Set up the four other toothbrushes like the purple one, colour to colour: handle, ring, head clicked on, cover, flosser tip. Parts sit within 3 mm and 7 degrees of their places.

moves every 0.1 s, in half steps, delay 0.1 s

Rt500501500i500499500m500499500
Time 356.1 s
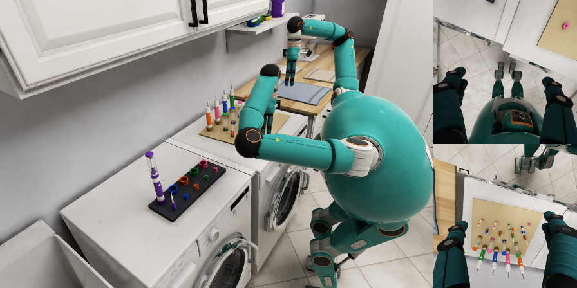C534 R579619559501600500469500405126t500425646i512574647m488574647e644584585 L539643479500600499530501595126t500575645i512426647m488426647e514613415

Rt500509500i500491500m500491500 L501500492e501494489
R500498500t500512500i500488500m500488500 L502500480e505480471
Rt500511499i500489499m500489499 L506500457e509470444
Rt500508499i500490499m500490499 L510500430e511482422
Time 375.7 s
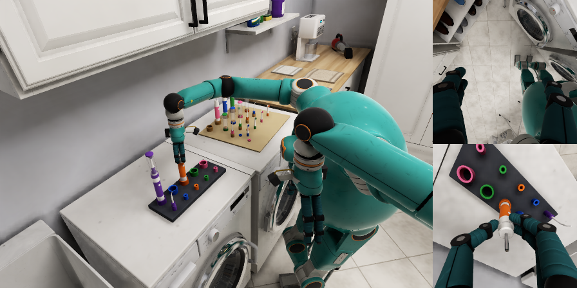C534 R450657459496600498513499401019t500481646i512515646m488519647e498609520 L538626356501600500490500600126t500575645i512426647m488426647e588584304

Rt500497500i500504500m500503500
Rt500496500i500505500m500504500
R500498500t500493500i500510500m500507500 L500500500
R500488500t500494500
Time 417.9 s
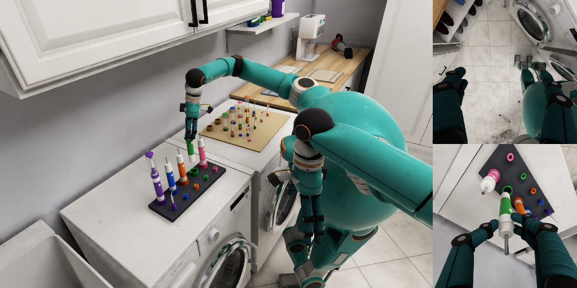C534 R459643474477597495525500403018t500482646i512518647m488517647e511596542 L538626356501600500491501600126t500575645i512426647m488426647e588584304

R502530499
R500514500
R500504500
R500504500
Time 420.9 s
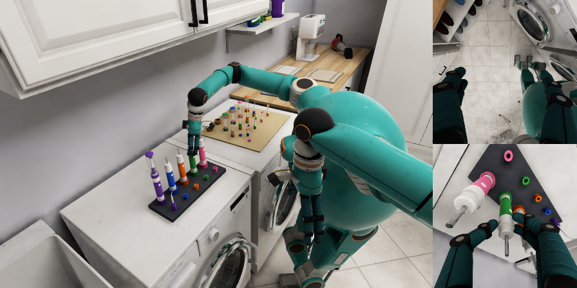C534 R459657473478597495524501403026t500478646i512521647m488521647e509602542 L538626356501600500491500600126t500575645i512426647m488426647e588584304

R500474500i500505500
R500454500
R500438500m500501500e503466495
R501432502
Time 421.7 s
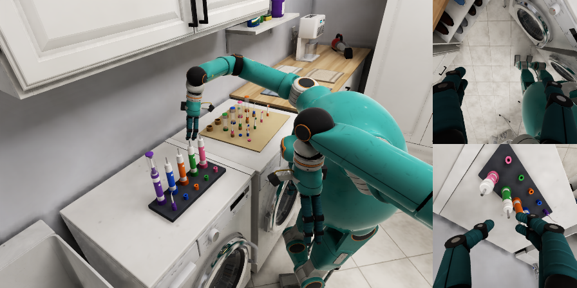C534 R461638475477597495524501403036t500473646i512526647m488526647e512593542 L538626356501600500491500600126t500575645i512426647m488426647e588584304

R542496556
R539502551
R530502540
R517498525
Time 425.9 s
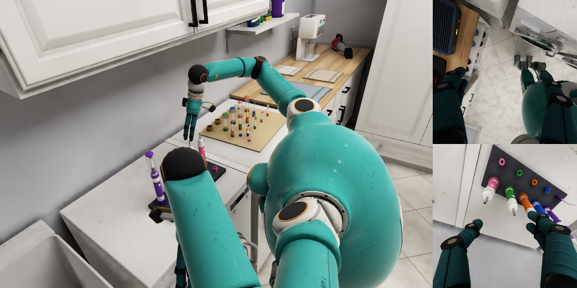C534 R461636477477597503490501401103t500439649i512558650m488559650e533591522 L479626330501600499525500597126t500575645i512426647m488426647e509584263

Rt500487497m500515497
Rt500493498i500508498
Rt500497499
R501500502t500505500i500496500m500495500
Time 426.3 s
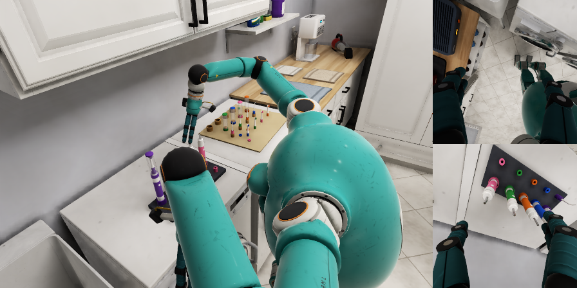C534 R461636477477597503490501401126t500425646i512573647m488574647e533591522 L479626330501600499525500597126t500575645i512426647m488426647e508584263

R509504511t500512500i500488500m500488500
R516506520t500511500
R524508530t500509499i500490499m500490499
R529508539t500507499i500490499m500490499
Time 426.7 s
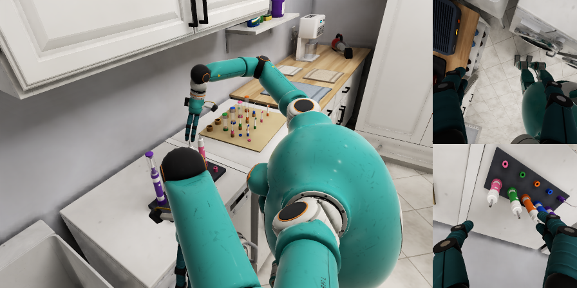C534 R464637481477597503490501401106t500438646i512561647m488561647e539592523 L479626330501600499525500597126t500575645i512426647m488426647e509584263

R531510542t500506500i500489500m500489500
R531508542t500506500i500488500m500488500
R531506542502502499500t500507500i500487497m500488497
R530506540502504499500t500507500i500488493m500488493
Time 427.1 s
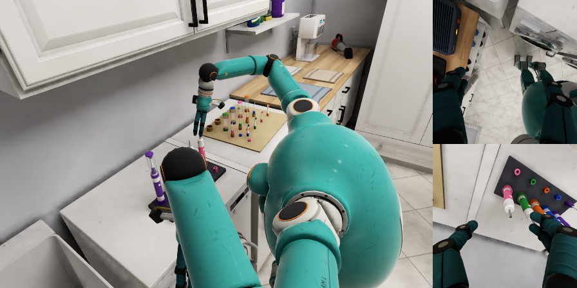C534 R470639489477597503489500401087t500445646i512548646m488549647e547592526 L479626330501600499525500597126t500575645i512426647m488426647e509584263

R530508540500506497500t500508500i500487486m500487486
R531506542500506497500t500508498i500489487m500488487
R531506542500508497500t500509494i500490491m500489491
R530506540499508496500t500509491i500490497m500490497
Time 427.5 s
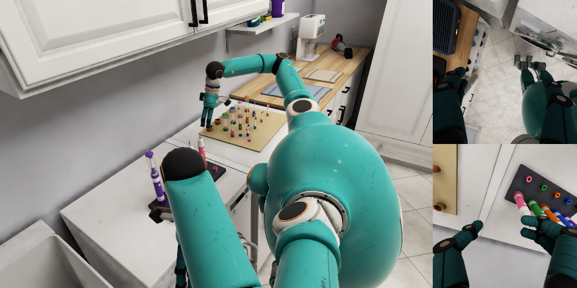C534 R477641498479598504485501401060t500455645i512531632m488531632e557591527 L479626330501600499525500597126t500575645i512426647m488426647e509584263

R528506541499508496500t500511487i500494499m500494499
R528508541499510496500t500511489i500495500m500495500
R530508540499512496500t500509493i500497500m500497500
R531506542499512496500t500507498
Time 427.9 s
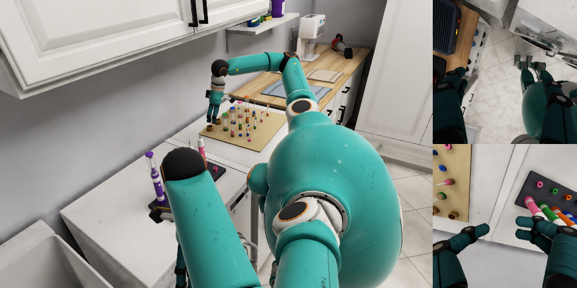C534 R485643509483598504477500403036t500470630i512523631m488523631e567590526 L479626330501600499525500597126t500575645i512426647m488426647e509584263

R531506542499510496500t500505500
R530506540499512496500t500506500
R530508540499512496500t500505499i500499499m500499499
R531506542498512494500t500505498i500497499m500497499
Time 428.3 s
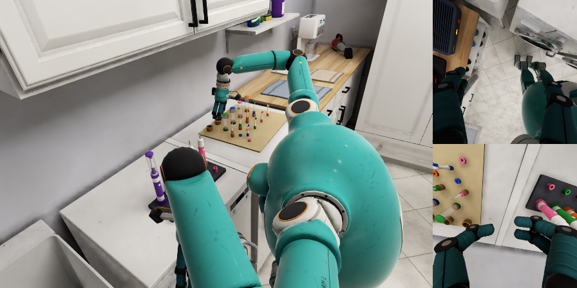C534 R491644517486599505469500405029t500476630i512522631m488522631e573589526 L479626330501600499525500597126t500575645i512426647m488426647e509584263

R531506542498512494500t500499500i500499500m500499500
R530506540499510496500t500501500i500498500m500498500
R530506540499510496500t500499501i500501501m500501501
R531506542499510496500
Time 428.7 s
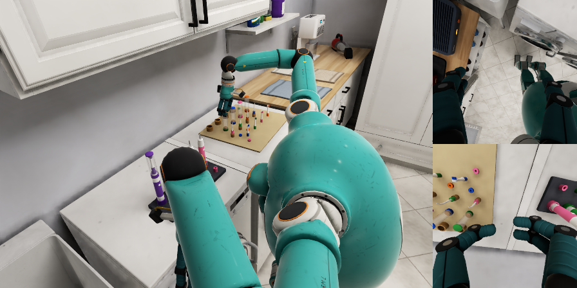C534 R498645527491599504461500408025t500478629i512520630m488520630e580587524 L479626330501600499525500597126t500575645i512426647m488426647e509584263

R531508542500508497500
R530510540499506498500m500501500
R531512539499506498500
R531514539500506497500
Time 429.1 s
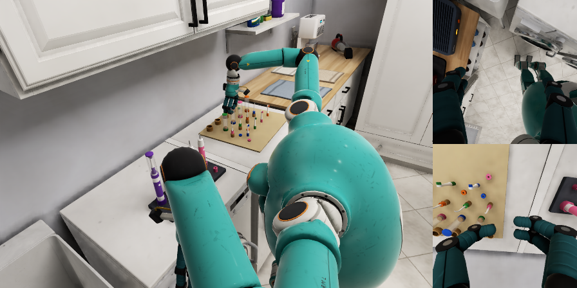C534 R505648536493600503455500410026t500478629i512521631m488521631e584586522 L479626330501600499525500597126t500575645i512426647m488426647e509584263

R530516540e517502496
R529518539500502500500
R527520537
R528526534
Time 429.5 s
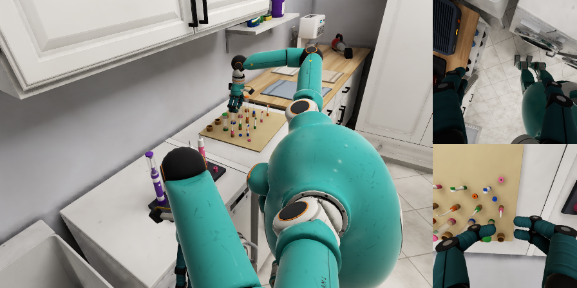C534 R511651543493600503454500411027t500478629i512521631m488521631e587586521 L479626330501600499525500597126t500575645i512426647m488426647e509584263

R525530531502500499500
R523534528
R514538517
R506536511
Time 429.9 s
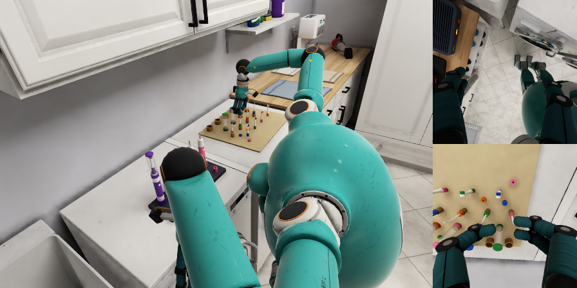C534 R516659550494600503454500411027t500478629i512521631m488521631e589585521 L479626330501600499525500597126t500575645i512426647m488426647e508584263

R501524504
R500512500
R502506499
R500504500
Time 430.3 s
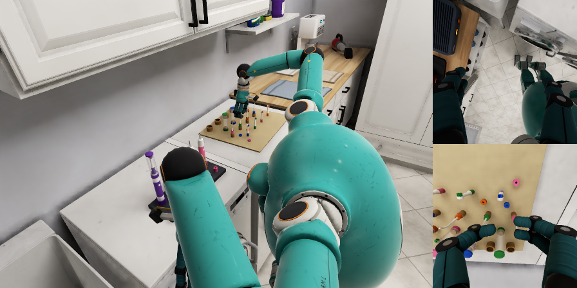C534 R516663550494600503454500411027t500478629i512521631m488521631e588586521 L479626330501600499525500597126t500575645i512426647m488426647e508584263

hold
hold
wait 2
R500502500
R494508499
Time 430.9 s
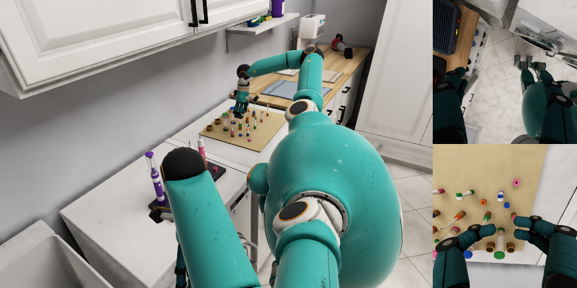C534 R516664550494600503454500411027t500478629i512521631m488521631e588586521 L479626330501600499525500597126t500575645i512426647m488426647e508584263

R490518498
R493536498
R496552498
R498562501
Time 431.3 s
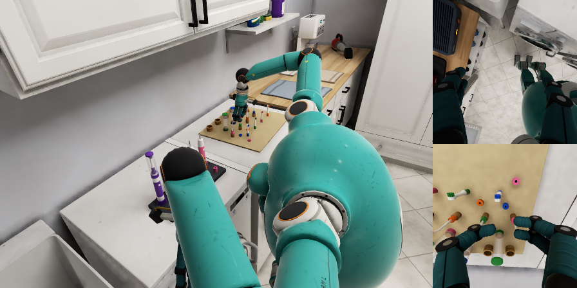C534 R515669550494600503454500411027t500478629i512521631m488521631e586587522 L479626330501600499525500597126t500575645i512426647m488426647e508584263

R500566500
R501568502
R501564502
R500556500
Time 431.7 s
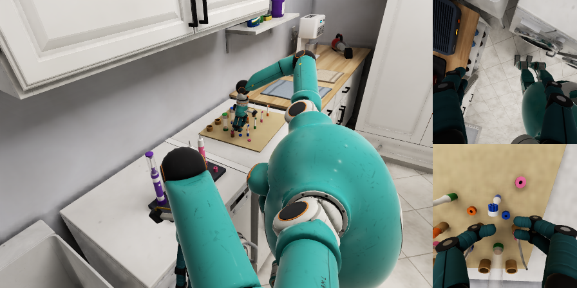C534 R515686550494600503454500411027t500478629i512521631m488521631e580590525 L479626330501600499525500597126t500575645i512426647m488426647e508584263

R500544500
R500528500
R500514500
R500508500
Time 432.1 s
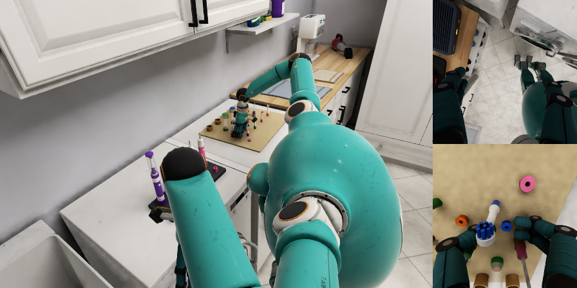C534 R515693550494600503454500411027t500478629i512521631m488521631e578592526 L479626330501600499525500597126t500575645i512426647m488426647e508584263

R500506500
R500504500
hold
Ri500501500
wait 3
Ri500501501
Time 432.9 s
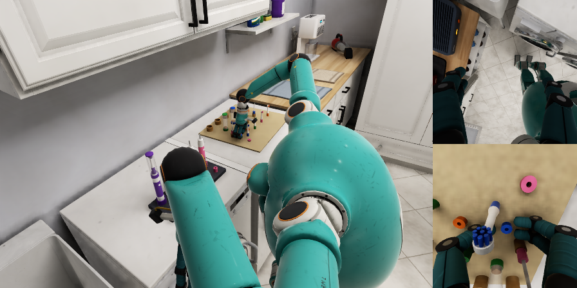C534 R515694550494600503454500411027t500477629i512521630m488521631e577593526 L479626329501600499525500597126t500575645i512426647m488426647e508584263

R498502501
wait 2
R500504500t500504500i500497501m500496500
Rt500505500i500496501m500495500
Ri500496501m500495500
R501504502t500503500i500496501m500495500
Rt500503500i500496501m500495500
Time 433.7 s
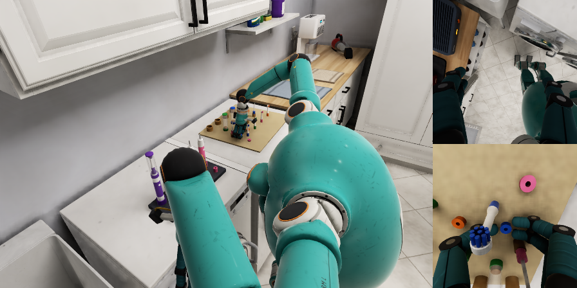C534 R515694550494600503454500411019t500482629i512518630m488517631e577593526 L479626329501600499525500597126t500575645i512426647m488426647e508584263

R501504502i500496501m500495500
Rt500503500i500496501m500495500
Rt500503500i500496501m500495500
Rt500501500i500496501m500495500
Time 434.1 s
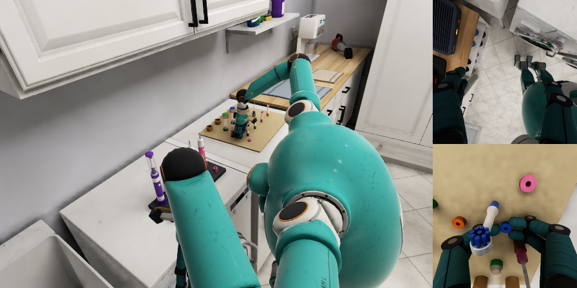C534 R515694550494600503454500411011t500485629i512513630m488512631e577593526 L479626329501600499525500597126t500575645i512426647m488426647e508584263

Ri500500501m500499499
Rt500502498i500499499m500498498
hold
Rt500504499i500498500m500497499
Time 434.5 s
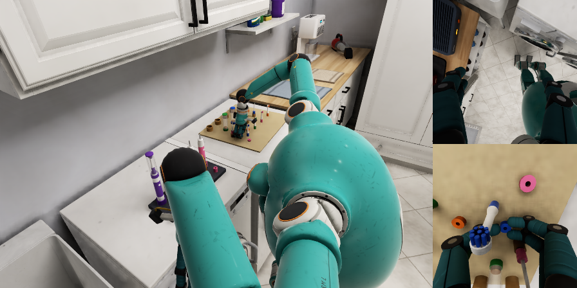C534 R515694550494600503454500411009t500485629i512512630m488510631e577593526 L479626329501600499525500597126t500575645i512426647m488426647e508584263

Rt500503499m500497499
hold
R501502502
R501496502
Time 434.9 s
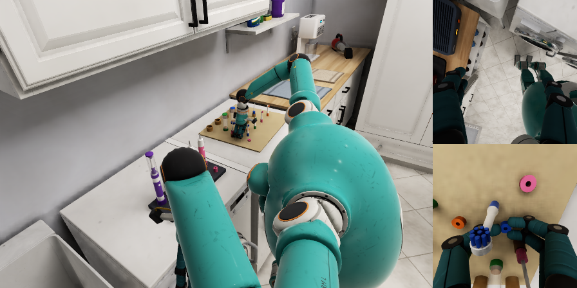C534 R515694550494600503454500411008t500486629i512512630m488510631e577593526 L479626329501600499525500597126t500575645i512426647m488426647e508584263

R501484502
R500466500
R500450497
R499438498
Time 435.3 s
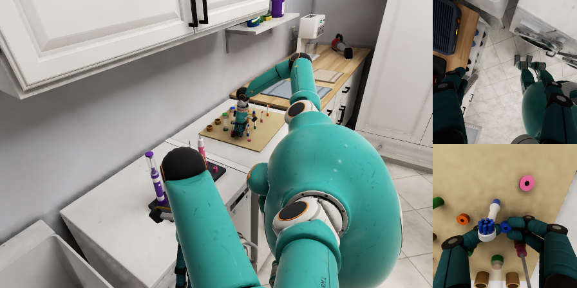C534 R515689550494600503453500412008t500486629i512512630m488510631e580590525 L479626330501600499525501597126t500575645i512426647m488426647e508584263

R500432500
R500430500
R499434498e522492490
R500450500
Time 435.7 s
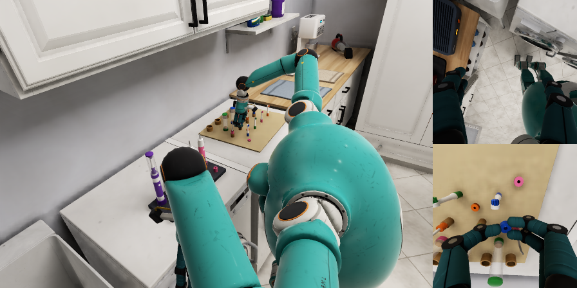C534 R515676550494600503453500411008t500486629i512512630m488510631e584587523 L479626330501600499525500597126t500575645i512426647m488426647e508584263

R500470500
R500482500i500497498
R500492500
R500496500
